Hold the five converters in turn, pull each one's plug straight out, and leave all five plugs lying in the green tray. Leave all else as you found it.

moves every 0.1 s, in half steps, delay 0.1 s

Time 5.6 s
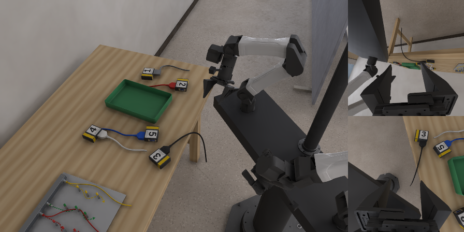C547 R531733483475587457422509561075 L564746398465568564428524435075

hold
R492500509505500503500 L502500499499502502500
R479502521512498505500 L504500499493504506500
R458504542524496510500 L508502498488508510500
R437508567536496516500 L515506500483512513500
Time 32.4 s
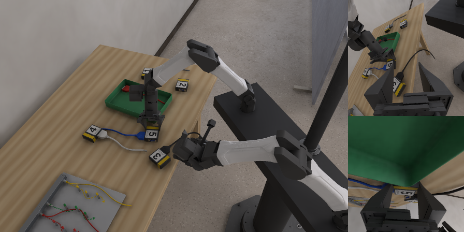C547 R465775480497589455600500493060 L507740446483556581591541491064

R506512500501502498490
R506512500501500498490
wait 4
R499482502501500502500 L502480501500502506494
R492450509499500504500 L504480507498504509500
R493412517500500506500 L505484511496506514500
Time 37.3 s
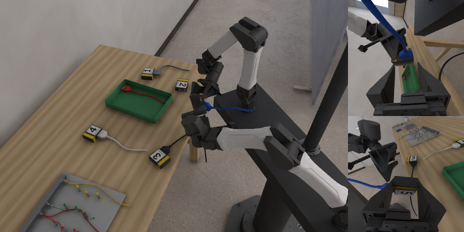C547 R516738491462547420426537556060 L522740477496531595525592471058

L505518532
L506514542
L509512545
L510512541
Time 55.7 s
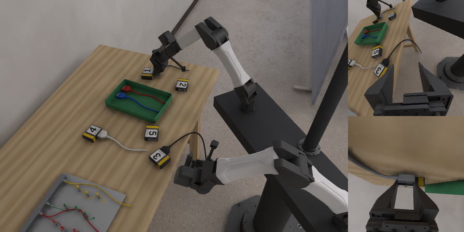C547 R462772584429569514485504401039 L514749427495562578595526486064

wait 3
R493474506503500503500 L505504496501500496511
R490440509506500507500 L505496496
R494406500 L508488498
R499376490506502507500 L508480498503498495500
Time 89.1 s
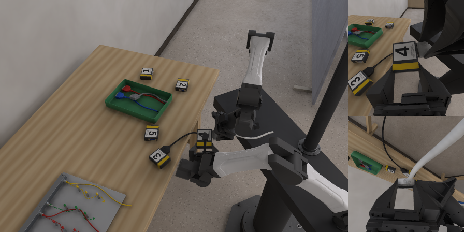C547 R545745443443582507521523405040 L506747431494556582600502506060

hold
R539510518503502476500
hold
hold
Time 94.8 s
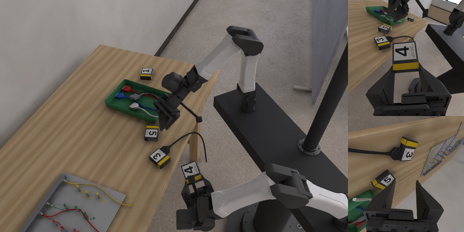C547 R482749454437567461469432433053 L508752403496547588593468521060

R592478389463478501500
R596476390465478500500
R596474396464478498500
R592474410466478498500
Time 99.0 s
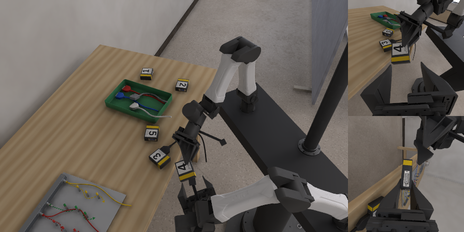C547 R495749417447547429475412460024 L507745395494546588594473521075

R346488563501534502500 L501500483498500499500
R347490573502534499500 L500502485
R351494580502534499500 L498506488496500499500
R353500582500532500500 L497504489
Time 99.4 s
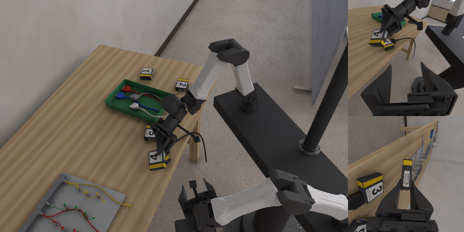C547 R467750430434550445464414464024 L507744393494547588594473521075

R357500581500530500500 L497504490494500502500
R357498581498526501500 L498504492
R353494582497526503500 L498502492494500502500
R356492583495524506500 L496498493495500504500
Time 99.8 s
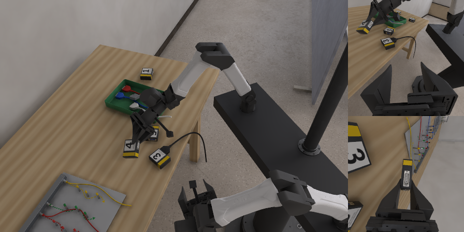C547 R441752446426552458457415471024 L507744392494549587594474521075

R357488587496524507500 L496498495495500504500
R360484590495524510500 L496496495
R366482597494524514500
R371486599494524514500 L498494492
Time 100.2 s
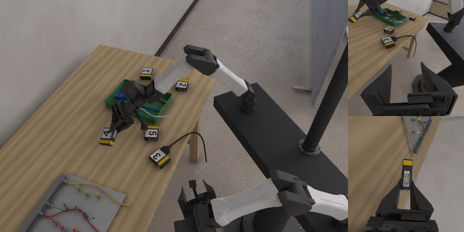C547 R416752463418549469456413479024 L506744392494550586594474522075

R383508592496520514500 L499494490502500501500
R398532577498518513500 L500494487506500500500
R426548547 L500494487508500500500
R452550521498506507500 L501498489508500498500
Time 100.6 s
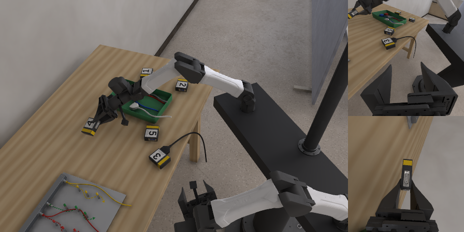C547 R398759476413544477459410484024 L507742390494548587594474521075

R469534507 L502504491508500498500
R480512502 L500506494
R484492501
R488484502496502507540
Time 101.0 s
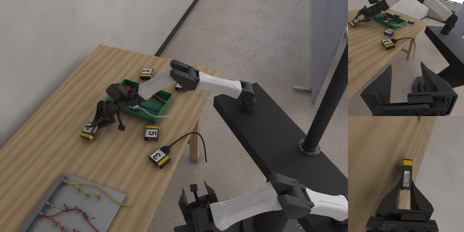C547 R395766478413544478458410484024 L507742389495546589594473520075

R493492496497500505540
R498504501500500500540
R501504502503500495524
R504498501503500491500
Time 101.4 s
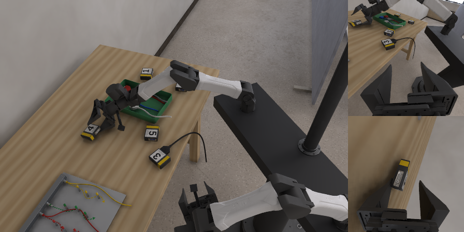C547 R395766477414546478457411484075 L507742389495546589594473520075

R508490506506500486500
R514484504509500481500
R519480507510500478500
R524478511510500478500
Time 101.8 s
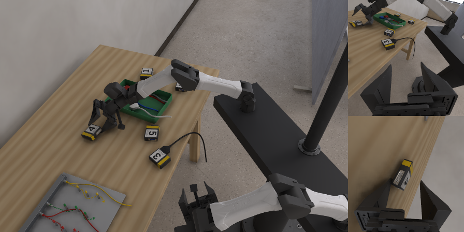C547 R398768478420557481446418480074 L507742389495546589594473520075

R524476510508500479500
R525472505507500481500
R519466507507500488500
R515464508506500492500
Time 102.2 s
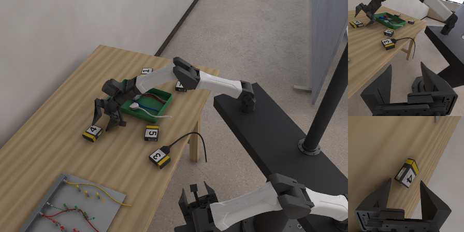C547 R404768480430569484435428477074 L507742389495546589594473520075

R507466504
hold
hold
hold
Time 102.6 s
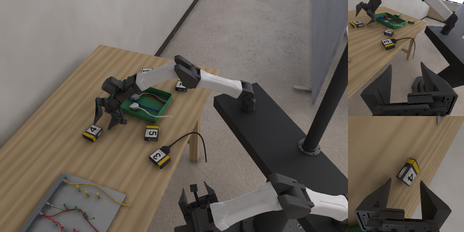C547 R405766480431571484433430476074 L507742389495546589594473520075

R504470505501500502500
R511458507502500499500
R520430504504500499500
R532410495510502499500
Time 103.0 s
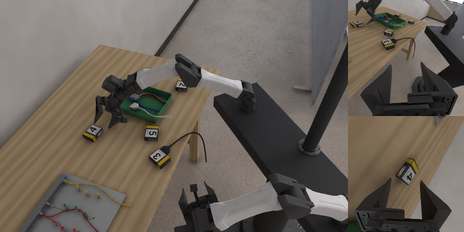C547 R407761480432572484432431476074 L507742389495546589594473520075

R553426461532502497500
R576458421554502492500
R600488388567498486500
R618500387568496484500 L499504496
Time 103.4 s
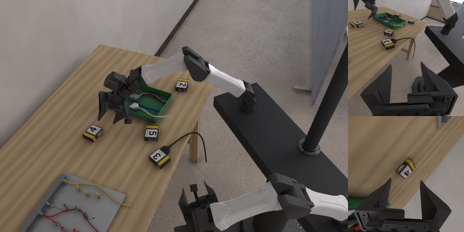C547 R419754469436576509428444458074 L507742390495546589594473520075

R629496407562498483500
R632488427554500484500
R632486431548496486500
R630490434542492487500
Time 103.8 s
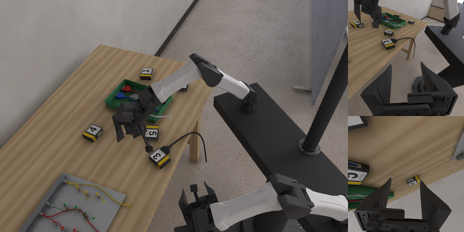C547 R445756451445575536425473440074 L507742389494546589594473520075

R630498438538490488500
R630504440536488487500
R620508447533488490500
R602514457527488492500
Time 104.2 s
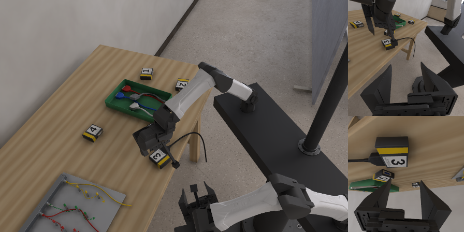C547 R469757439448570549428495431074 L507742389494546589594473520075

R577520473521490494500
R554522484517492495500
R530520495
hold
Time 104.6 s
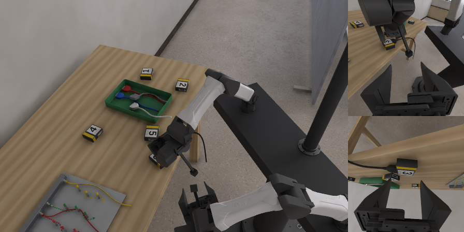C547 R480758434447567552432503427074 L507742389494546589594473520075

hold
hold
R498522507504502499500
R494534508
R489548512
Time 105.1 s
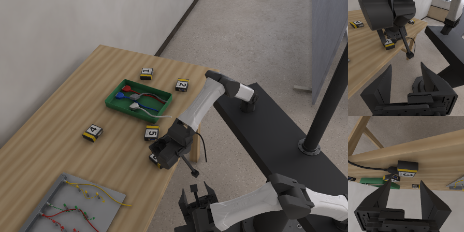C547 R480761434447567553432504427074 L507742389494546589594473520075

R485554519
R485556521
R489552518504502499500
R494540514
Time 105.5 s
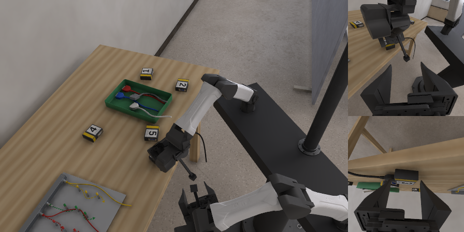C547 R477769436447567553431503427074 L507742389494546589594473520075

R498528513
R499518511
hold
hold
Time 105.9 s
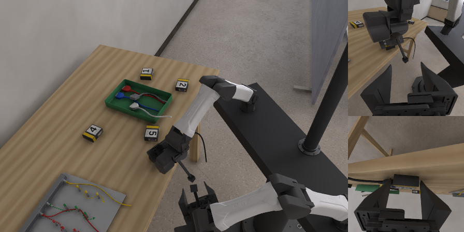C547 R477771436447567553431503427074 L507742389494546589594473520075

R498512509504500499460
R498512509504500499460
R500512508504500499460
R500514508504500499490
R500514508504502499490
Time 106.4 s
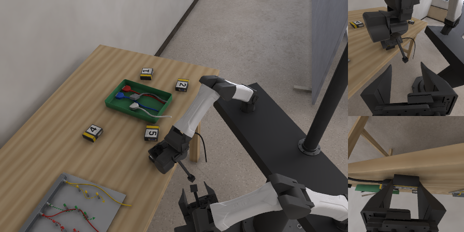C547 R477771436447566553431503427060 L507742389494546589594473520075

R500512508504500499490
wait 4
R494484502501502504500 L499506502497502505483
R490454495500502506500 L498508507489504512500
R491418490495502506500 L493510512480506525500
R490386488489502505500 L489506524472510540500
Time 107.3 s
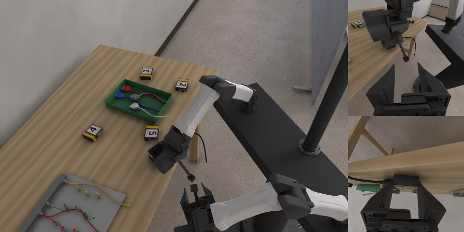C547 R477768436448566554431504428060 L507744390493549587596479520058

R484360501471508502500 L478498538468514553500
R475348514451512498500 L469492543465516565500
R467374529436518490500 L465494542469516570500
R468414533430520483500 L465496538473516571500
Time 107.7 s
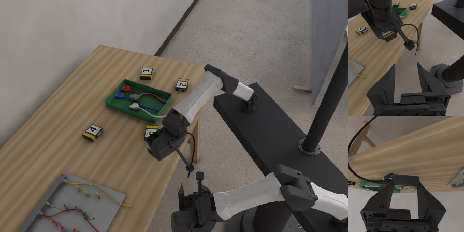C547 R475749436454579540427492433060 L502746396480562576598517512058

R477452515429520478500 L462498534475516568500
R484468494425520474500 L464496534475516564500
R490476480428522469500 L466490533479514556500
R491478469429524467500 L468486533482512551500
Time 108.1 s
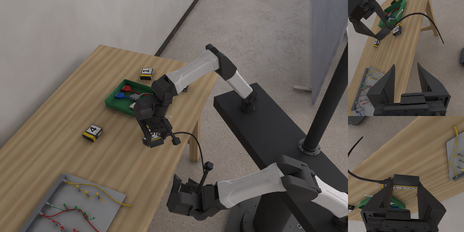C547 R471743438475597503415479452060 L495748403461561569582557496058

R488478466433526464500 L469484530483510547500
R488478466433526459500 L471484530486508544500
R488480468436528454500 L473486529487506539500
R488480472439528451500 L475490528488506535500
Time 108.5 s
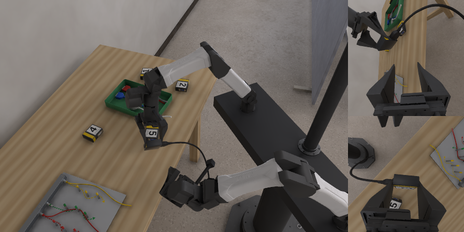C547 R470740432497593463404487475060 L489747408449554567562577485058

R484480475438526448500 L474494533487506533500
R481480479438524448500 L471500536490506530500
R479490479443520450500 L470502538492504528500
R480498481450516459500 L470506538494502523500
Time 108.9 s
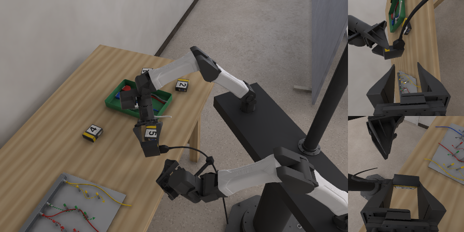C547 R467739428516571431401514492060 L484744414440547565543587477058

R483506484462510470500 L477510534496500514500
R490508486471504481500 L485512525496500507500
R495502489482502489500 L490510516
hold
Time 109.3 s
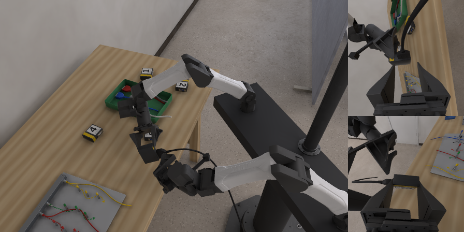C547 R465744425522554419405529493060 L480745419437544564536590475058

R495484497
hold
hold
hold
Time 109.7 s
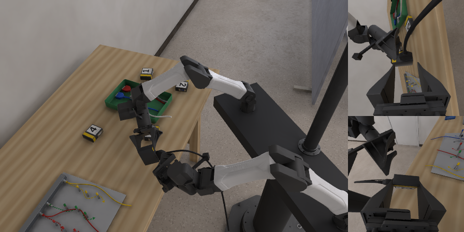C547 R465744425522554419405529493060 L480745420437543564536590475058

hold
hold
hold
hold
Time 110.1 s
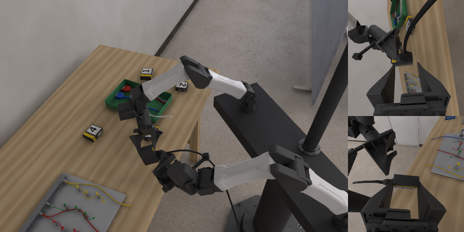C547 R465744425522554419405529493060 L480745420437543564536590475058

L495506506
L490510509501500502500
L484512515501502504500
L478516525
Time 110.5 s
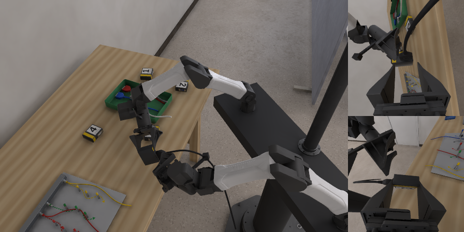C547 R465744425522554419405529493060 L479745421437543564536590475058

L475518535503500503500
L477522540503500503500
L482522539
L488518529
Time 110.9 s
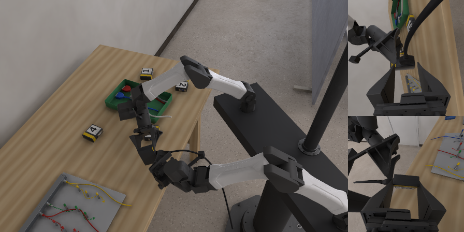C547 R465744425522554419405529493060 L475748426436541565534591476058

L491514517
hold
L497510505499500498460
L499510502499500498460
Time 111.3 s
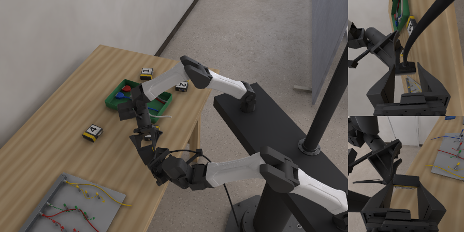C547 R465744425522554419405529493060 L474749429436540566533591476058

L499510502499500498460
R497484497491500497500 L497508505500500500490
L497508505500500500490
L497506503500500500490
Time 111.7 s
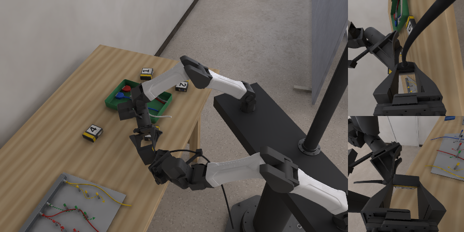C547 R465744426523553418405530493060 L474749429436541565533591476039

hold
hold
hold
hold
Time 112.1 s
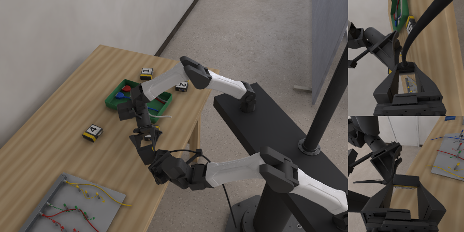C547 R465744425523553418405530493060 L474749429436541565533591476039

hold
hold
hold
R486492502492502502500 L514496519504508499500
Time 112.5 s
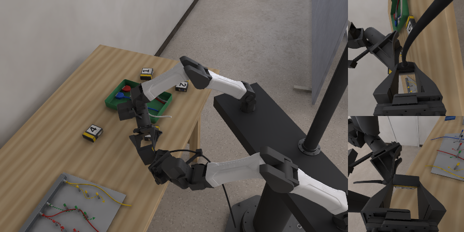C547 R465744425523553418405530493060 L474749429436541565533591476039

R475500507497504509500 L531486534509518495500
R462506513498506515500 L545476547511526495500
R449510517501508523500 L560464561515534493500
R434514524500512529500 L574456574519540492500
R419516529503514537500 L591446586522548491500
R404518535505516544500 L607440597524556489500
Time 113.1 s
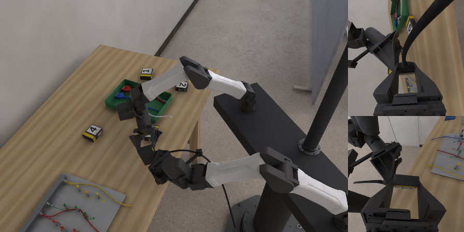C547 R464745426522553418405530494060 L475749430437541566533591476039

R389520542507518552500 L622432607528564488500
R375520548510520560500 L638426617531572484500
R363520552509522564500 L649418626533576484500
R401510540505518544500 L612426600525556493500
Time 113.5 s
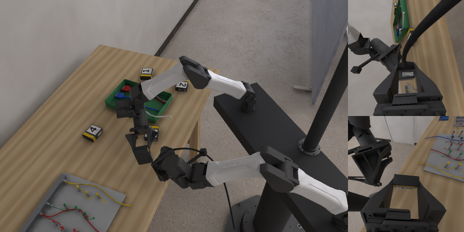C547 R452748431505560420401510501060 L487745440457538582534591476039

hold
R487496491 L516462499
hold
hold
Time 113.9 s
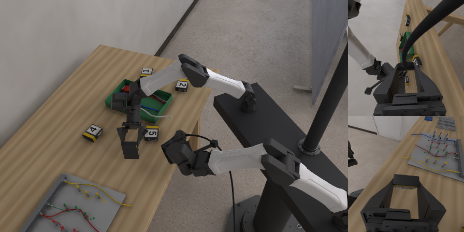C547 R447749434497561421400502505060 L494742447467534588532592477039

hold
hold
hold
R503488489505496509500 L495474483503498497500
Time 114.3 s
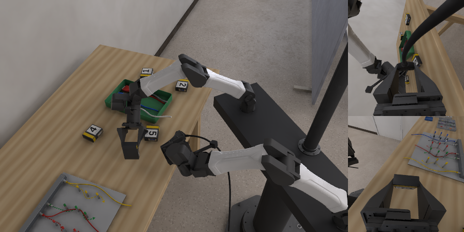C547 R447749434497561421400502505060 L494742446467534588532592477039

R512482484513494515500 L485478465502492493500
R521478481528490523500 L476486442500484487500
R526472482538486530500 L470494428501478481500
R524466482550484541500 L465500410501472475500
